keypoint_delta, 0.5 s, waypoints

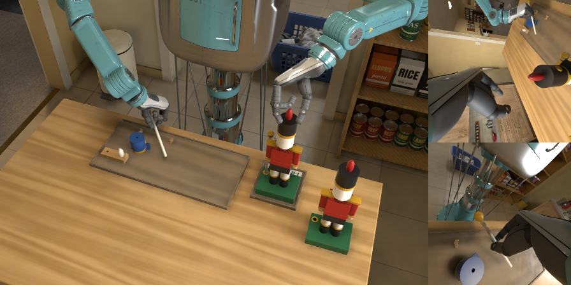R -186 992 994, -10 99 -6, 91 12 41, 0, tips 15 37 125, 16 55 126, 7 44 65. L 166 725 746, -4 77 -64, 100 3 -3, 16, tips 15 -25 124, 15 -69 126, 7 -43 74. Base. Camera 1972, 0 73 68, 100 1 0

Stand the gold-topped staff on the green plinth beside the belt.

R513483432511492591515490572t501507497i501493498m500500500 L379486563504505505495501501t500500500i500500500m500500500
